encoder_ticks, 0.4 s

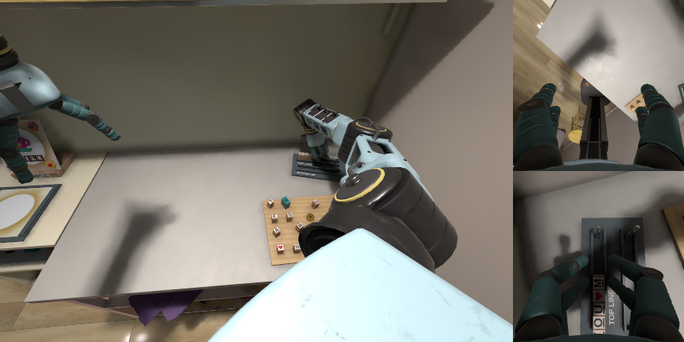R joints 31 65 -37 45 52 -88 -146, 315 -696 860, -40 -25 -88, -53 85 0, 26, tips 19 -21 131, 19 21 131, -19 21 131, -19 -21 131. L joints 122 -4 -106 49 -54 98 -39, 514 -31 1225, 0 0 -100, 0 -100 0, 112, tips 19 66 131, 19 -66 131, -19 -66 131, -19 66 131. Torso joints 763. Base. Camera 107 -61 1460, 44 -48 -76, -74 -68 0
2406,2786,1626,2565,2640,1048,384,26,19,-21,131,19,21,131,-19,21,131,-19,-21,131,3434,2000,840,2602,1429,3164,1603,112,19,66,131,19,-66,131,-19,-66,131,-19,66,131,763,0,0,2048

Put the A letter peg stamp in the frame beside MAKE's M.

2277,2906,1641,2818,2715,1029,461,25,19,-21,131,19,21,131,-19,21,131,-19,-21,131,3435,2001,840,2603,1429,3164,1603,112,19,66,131,19,-66,131,-19,-66,131,-19,66,131,763,0,0,2048
